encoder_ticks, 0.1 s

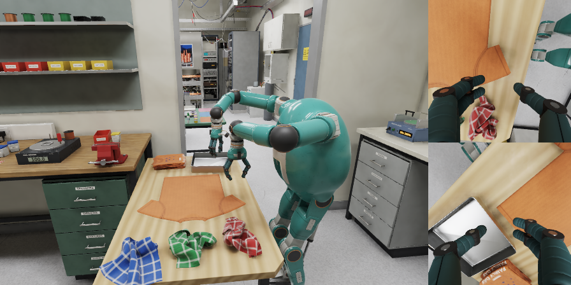R joints 95 60 -84 106 96 -79 12, 445 -164 154, 0 0 -100, 60 80 0, 45, tips 0 -31 145, 12 31 146, -12 31 146. L joints 89 62 -76 119 -88 83 -100, 385 153 150, 0 -1 -100, -100 -8 0, 48, tips 0 33 145, 12 -33 146, -12 -33 146. Torso joints 482. Base. Camera 586 1178 668, -9 -94 -32, -99 10 -2
3130,2728,1092,3251,3142,1149,2187,45,0,-31,145,12,31,146,-12,31,146,3055,2752,1181,3401,1048,2988,912,48,0,33,145,12,-33,146,-12,-33,146,482,0,0,2048

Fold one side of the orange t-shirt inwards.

3110,2702,1083,3228,3120,1166,2217,39,0,-28,145,12,28,146,-12,28,146,3029,2746,1168,3410,1015,2970,850,27,0,22,143,12,-25,145,-12,-25,145,482,0,0,2048
